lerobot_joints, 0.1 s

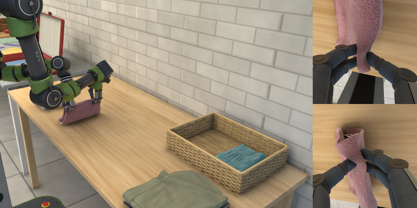R joints -18 3 97 48 -85 107, 460 13 103, 0 18 -98, 5 -98 -18, 4, tips 0 -19 144, 12 1 146, -12 2 146. L joints -40 -13 119 22 -84 134, 306 4 104, 0 18 -98, 4 -98 -18, 5, tips 0 8 144, 12 -14 146, -12 -14 146. Torso joints 715. Base. Camera -236 -1403 777, 57 72 -41, 79 -62 2
{"right_j1.pos": -17.8, "right_j2.pos": 3.3, "right_j3.pos": 97.3, "right_j4.pos": 48.4, "right_j5.pos": -85.3, "right_j6.pos": 107.3, "right_grip.pos": 3, "right_thumb_x.pos": 0.0, "right_thumb_y.pos": -19.4, "right_thumb_z.pos": 144.5, "right_index_x.pos": 11.5, "right_index_y.pos": 0.8, "right_index_z.pos": 146.4, "right_middle_x.pos": -11.5, "right_middle_y.pos": 1.6, "right_middle_z.pos": 145.8, "left_j1.pos": -40.0, "left_j2.pos": -13.5, "left_j3.pos": 118.6, "left_j4.pos": 21.5, "left_j5.pos": -84.2, "left_j6.pos": 134.0, "left_grip.pos": 4, "left_thumb_x.pos": 0.0, "left_thumb_y.pos": 7.6, "left_thumb_z.pos": 143.5, "left_index_x.pos": 11.5, "left_index_y.pos": -14.5, "left_index_z.pos": 146.0, "left_middle_x.pos": -11.5, "left_middle_y.pos": -14.1, "left_middle_z.pos": 146.4, "t1.pos": 715.1, "forward.pos": 0.0, "left.pos": 0.0, "turn_left.pos": 0.0}

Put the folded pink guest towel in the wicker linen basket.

{"right_j1.pos": -20.2, "right_j2.pos": 5.0, "right_j3.pos": 101.1, "right_j4.pos": 44.0, "right_j5.pos": -88.4, "right_j6.pos": 113.5, "right_grip.pos": 0, "right_thumb_x.pos": 0.0, "right_thumb_y.pos": 7.0, "right_thumb_z.pos": 132.3, "right_index_x.pos": 11.5, "right_index_y.pos": -19.8, "right_index_z.pos": 134.4, "right_middle_x.pos": -11.5, "right_middle_y.pos": -16.6, "right_middle_z.pos": 135.3, "left_j1.pos": -36.5, "left_j2.pos": -14.3, "left_j3.pos": 123.6, "left_j4.pos": 25.3, "left_j5.pos": -87.5, "left_j6.pos": 132.0, "left_grip.pos": 0, "left_thumb_x.pos": 0.0, "left_thumb_y.pos": -15.2, "left_thumb_z.pos": 130.3, "left_index_x.pos": 11.5, "left_index_y.pos": 6.5, "left_index_z.pos": 136.4, "left_middle_x.pos": -11.5, "left_middle_y.pos": 7.2, "left_middle_z.pos": 136.7, "t1.pos": 715.1, "forward.pos": 0.0, "left.pos": 0.0, "turn_left.pos": 0.0}
